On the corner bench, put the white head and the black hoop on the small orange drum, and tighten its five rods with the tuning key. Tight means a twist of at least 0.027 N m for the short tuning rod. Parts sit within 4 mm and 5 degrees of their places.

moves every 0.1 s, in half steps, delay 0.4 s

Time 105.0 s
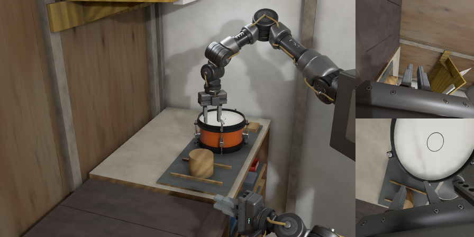C524 R533666625500600500597500524046e586570644 L525659474422502562499400501014e632672399

R542500499500494500500
R548500482500492500500
R536498465500492500500
R512498452500492500500
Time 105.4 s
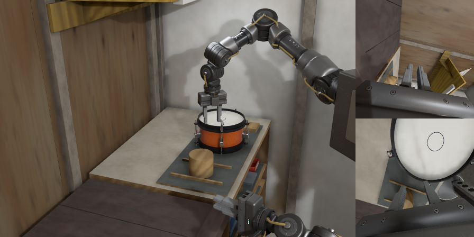C524 R533666625500600500597500524046e586570644 L525659474422502562499400501014e632672399

R488500451500494500500
R465502464500494500500
R454502484500492500500
R455500510500492500500
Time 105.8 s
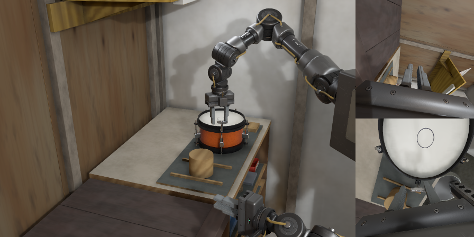C524 R541666621500600500596500528046e591570647 L525659475422502562499400501014e632672399

R466500531500492500500
R488500546500494500500
R506500548498494500500
R504498546
